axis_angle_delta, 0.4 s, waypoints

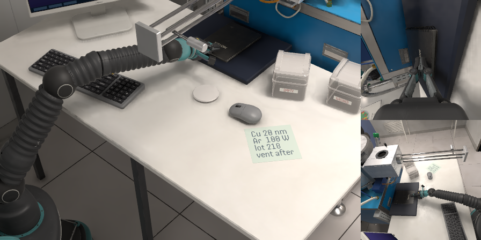R 483 -736 50, 59 -69 -41, -27 31 -91, 0. Camera -1168 -595 1218, 74 0 -68, -4 -100 -4

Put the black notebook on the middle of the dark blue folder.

position: -1.2 0.9 2.0; rotation: 0.51 0.75 0.42 0.3
